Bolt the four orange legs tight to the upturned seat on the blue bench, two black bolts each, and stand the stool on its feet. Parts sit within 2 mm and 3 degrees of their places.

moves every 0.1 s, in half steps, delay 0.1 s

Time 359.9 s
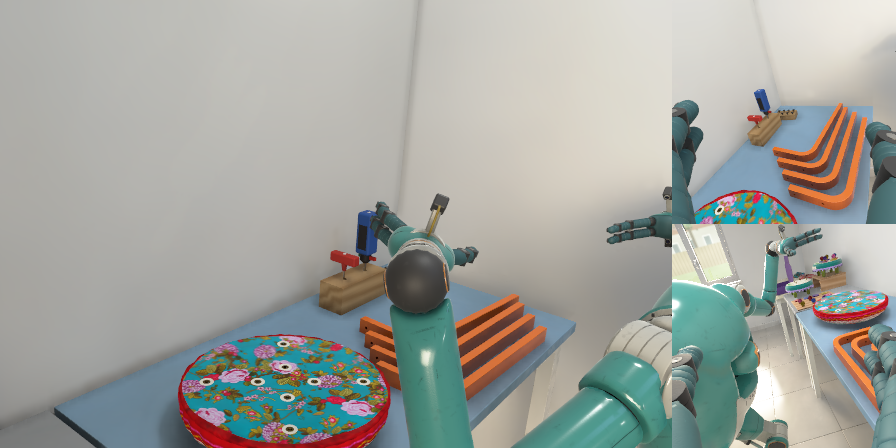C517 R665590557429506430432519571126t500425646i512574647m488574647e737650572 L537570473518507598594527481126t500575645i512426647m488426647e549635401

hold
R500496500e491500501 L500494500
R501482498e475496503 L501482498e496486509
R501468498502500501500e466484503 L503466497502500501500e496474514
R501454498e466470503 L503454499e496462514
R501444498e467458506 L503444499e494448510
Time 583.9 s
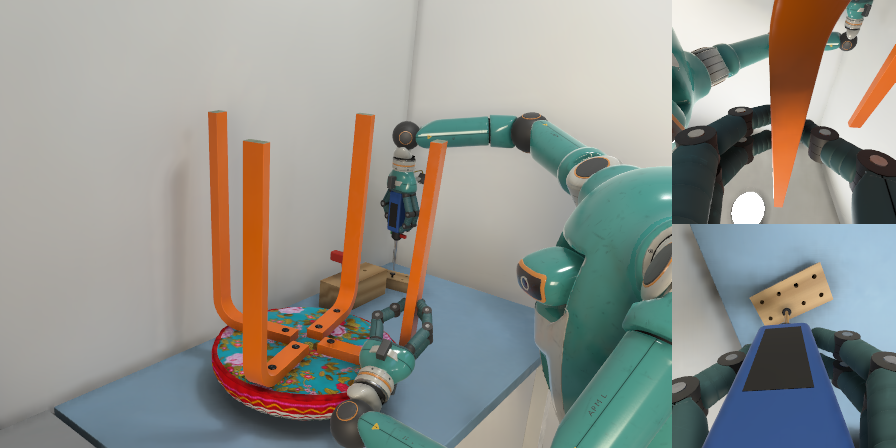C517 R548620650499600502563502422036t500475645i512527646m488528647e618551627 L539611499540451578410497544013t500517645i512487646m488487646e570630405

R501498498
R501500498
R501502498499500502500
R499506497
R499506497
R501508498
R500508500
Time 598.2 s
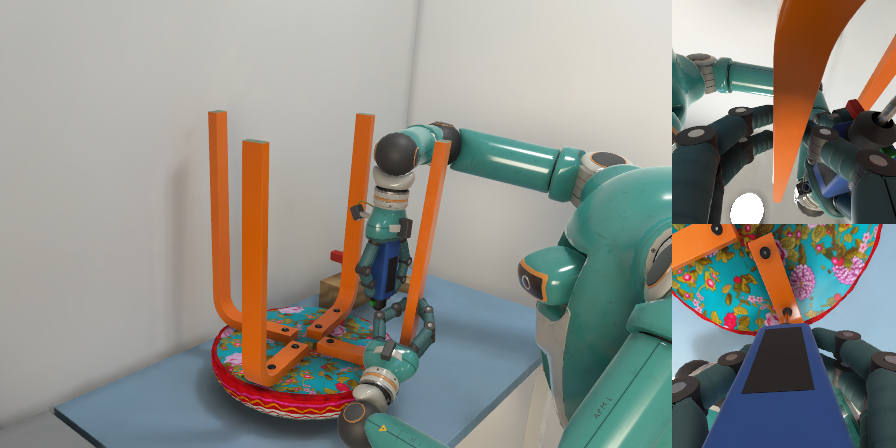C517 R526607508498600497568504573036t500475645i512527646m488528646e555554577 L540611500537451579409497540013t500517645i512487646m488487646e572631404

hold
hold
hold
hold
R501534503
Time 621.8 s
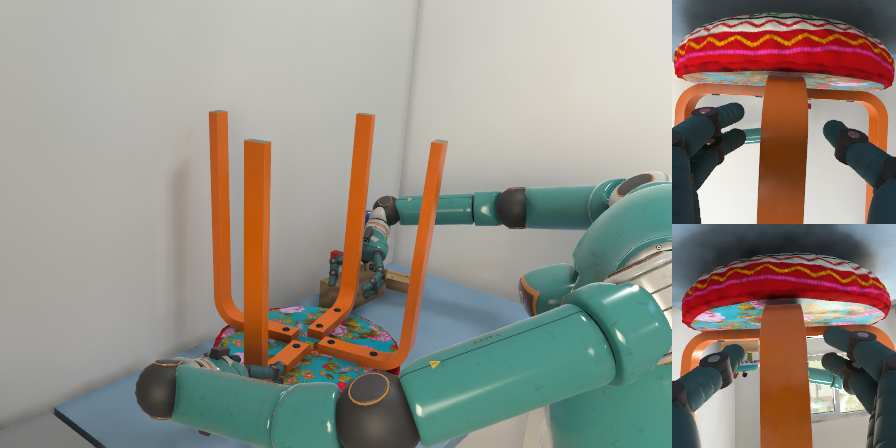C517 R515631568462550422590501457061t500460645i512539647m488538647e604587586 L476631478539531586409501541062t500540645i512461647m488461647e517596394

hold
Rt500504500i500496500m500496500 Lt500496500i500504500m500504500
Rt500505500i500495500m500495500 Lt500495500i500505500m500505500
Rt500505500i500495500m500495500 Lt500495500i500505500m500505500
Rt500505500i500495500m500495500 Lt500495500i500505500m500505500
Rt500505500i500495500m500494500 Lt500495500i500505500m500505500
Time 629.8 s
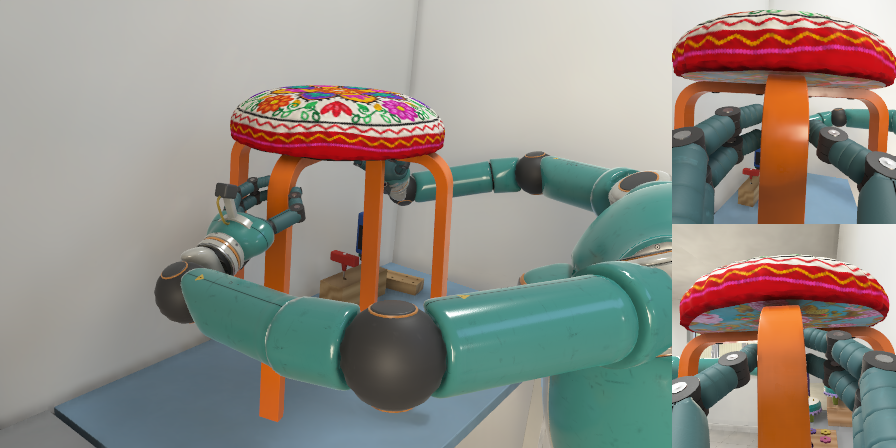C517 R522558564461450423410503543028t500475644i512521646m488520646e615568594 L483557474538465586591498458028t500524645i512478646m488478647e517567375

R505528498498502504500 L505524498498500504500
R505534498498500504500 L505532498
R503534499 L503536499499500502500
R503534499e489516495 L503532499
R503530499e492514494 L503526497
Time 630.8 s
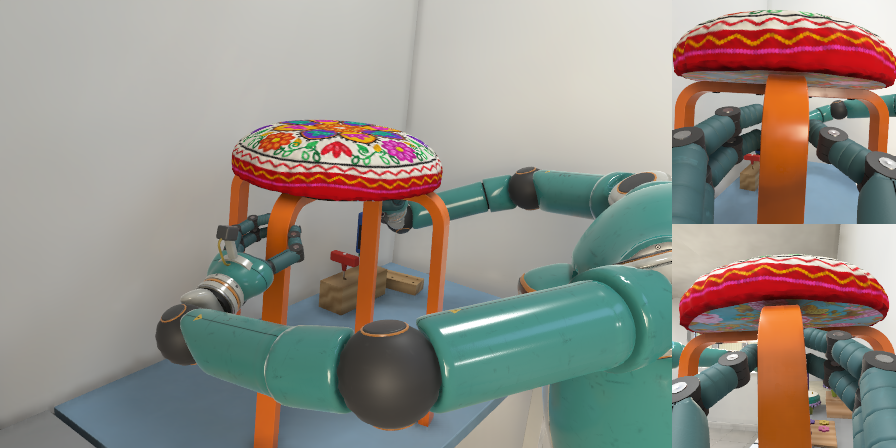C517 R522574564462448423410502544028t500476644i512521646m488520646e612577592 L483571474539467586591499459028t500524645i512478646m488478647e516572376

R503504499e499504502
Re499502502 L503502499
hold
hold
R501494498500500500500 L502496501500500500500
Li500522492m500524491
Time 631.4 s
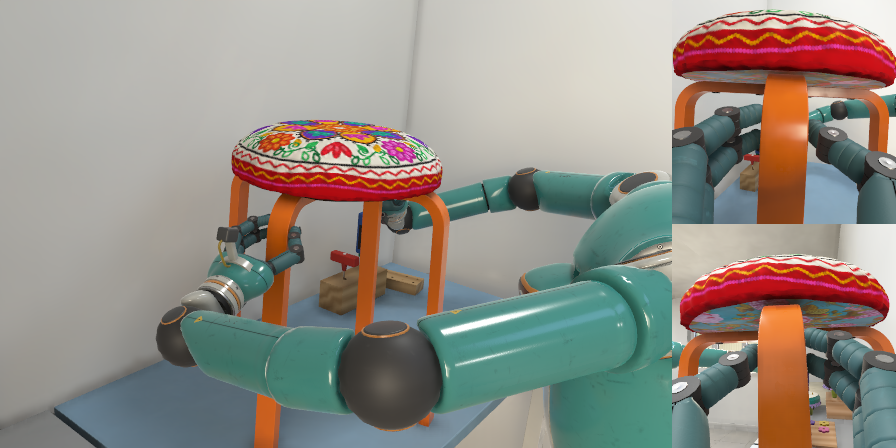C517 R522574564462448424410502544028t500476644i512521646m488521647e611577591 L483572474538466586591499459028t500523645i512478646m488478647e516572377

hold
hold
R502502501t500518494i500487496m500486496 L500500500t500481493i500514496m500515495
R501506503t500503499i500498499m500497499 L503504499t500497499i500502499m500503499
R501508503t500499500i500501500m500501500 L503506499t500501500i500499500m500499500
Rt500498500i500502500m500502500 Lt500503500i500498500m500498500
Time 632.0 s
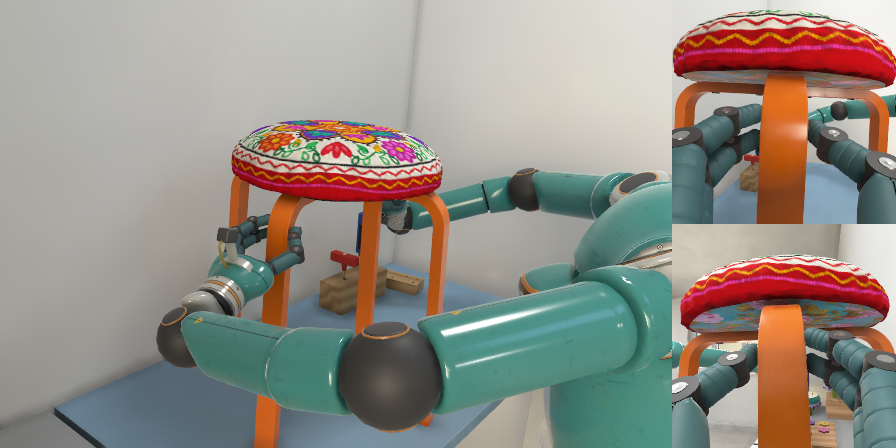C517 R523574564462448424410501544031t500474645i512522647m488522647e611577591 L483572473538466586591499459031t500524645i512476647m488476647e516573377

R502506501t500497500i500503500m500503500 Lt500504500i500498500m500498500
Rt500494500i500507500m500508500 Lt500506500i500494500m500494500
Rt500489500i500511500m500512499 L501496498499500502500t500509500i500490500m500489500
Rt500493501 Lm500491500
Lt500505500
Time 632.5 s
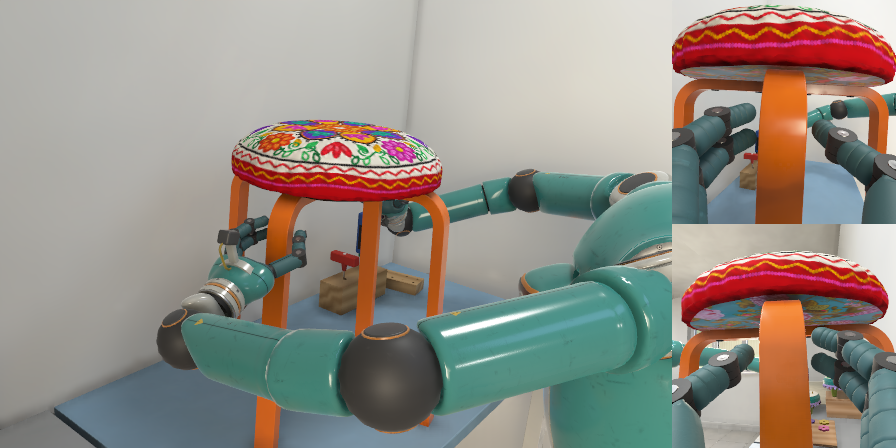C517 R523575564462448424410502544049t500466645i512531647m488532647e611578591 L483573473539467586591499459047t500533645i512468647m488468647e516573376

R500498500m500502500
L499498497
R502498505 L497498492
R505498513 L493498480
R511498524 L489498465
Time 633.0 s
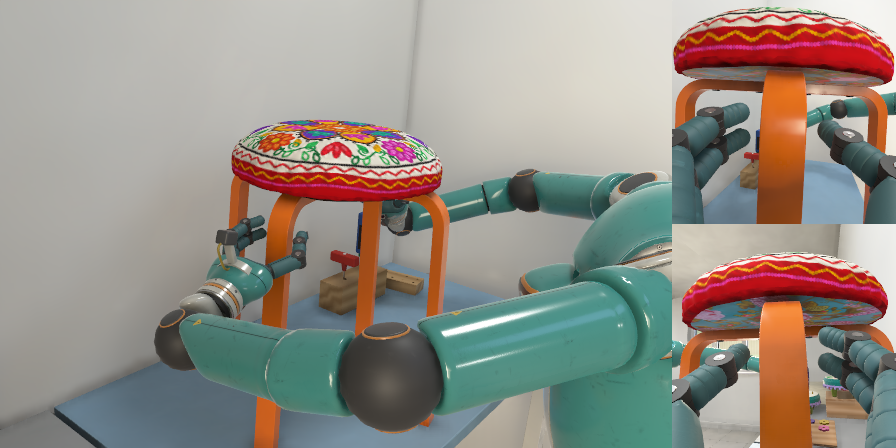C517 R523575565462448423410502544054t500464646i512535647m488535646e611578591 L483572472539467586591499459054t500536645i512465647m488465647e516573376

R519498532 L492500453
R528498536 L502500442
R540498534 L521498435
R554498527 L540498430
R565498514 L553498431
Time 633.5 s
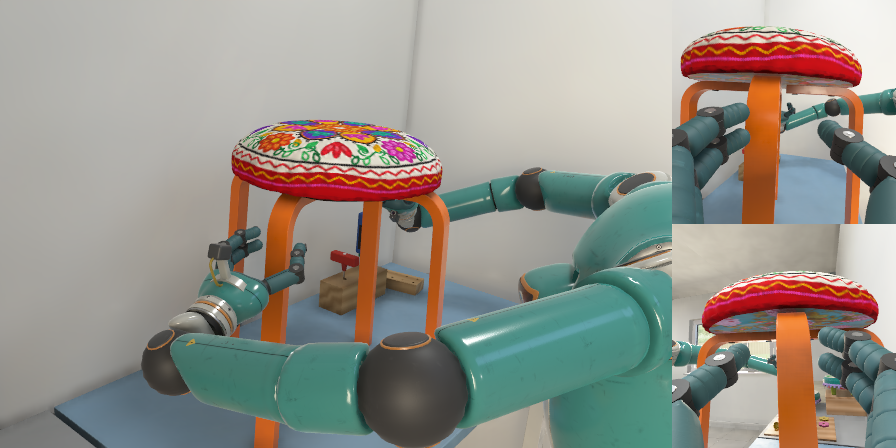C517 R531575573462448424410502544054t500464646i512535647m488535646e616577593 L484573457538467586591499459054t500536645i512465647m488465647e520571368

R576500506 L556498439
R580500501 L550500449
R572500500 L535500463
R556500500 L520500478
R539500499 L508500490
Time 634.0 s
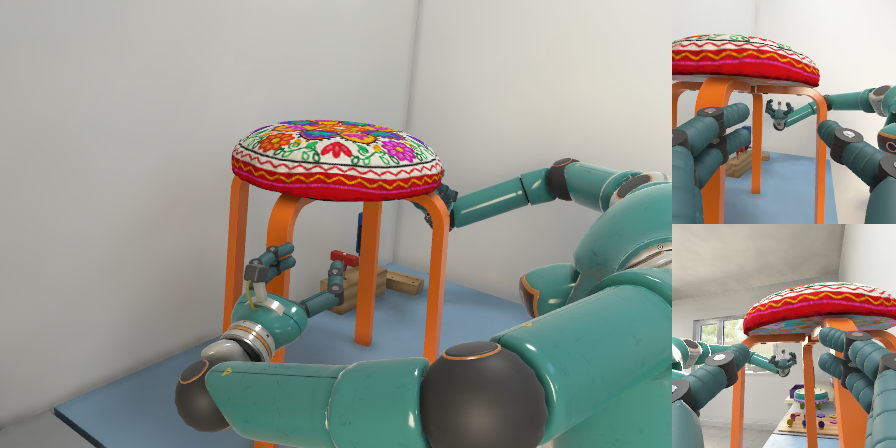C517 R551575574461448424410502544054t500464646i512535647m488535646e633571597 L496572443538467586591499459054t500536645i512465647m488465647e530564353

R524498499
R511498500
hold
hold
hold
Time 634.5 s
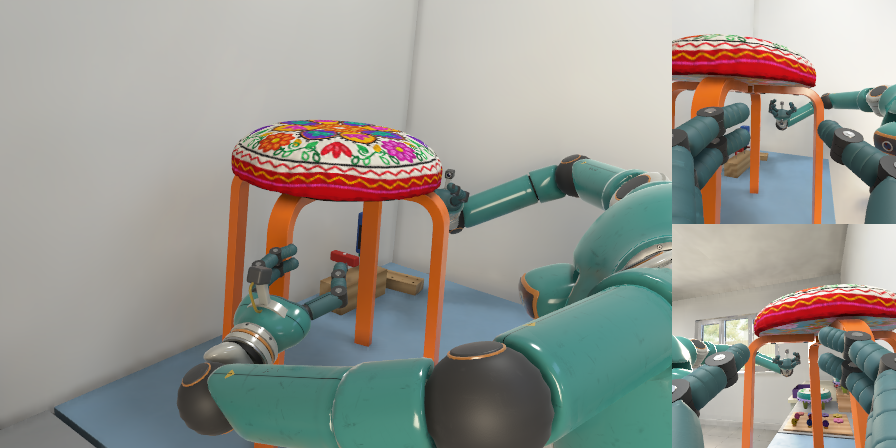C517 R555575574462448423410502544054t500464646i512535647m488535646e638569597 L497572443539467586591499459054t500536645i512465647m488465647e531564352

hold
hold
hold
hold
hold
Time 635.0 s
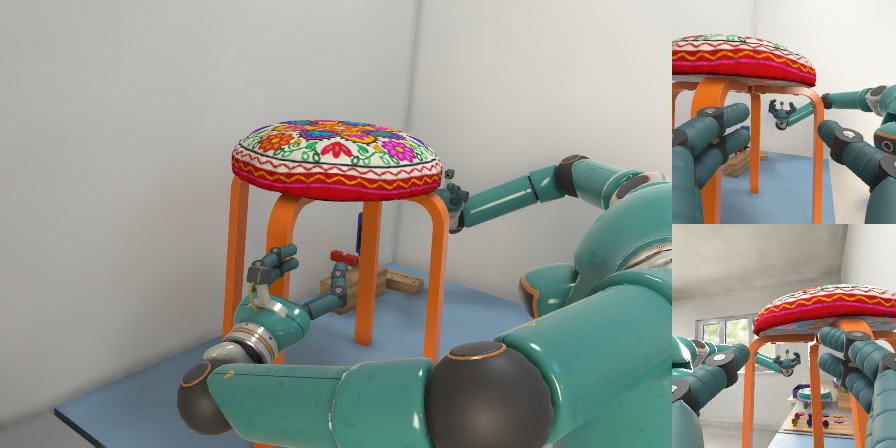C517 R555575574462448423410502544054t500464646i512535647m488535646e638569597 L497572443539467586591499459054t500536645i512465647m488465647e531564352

done
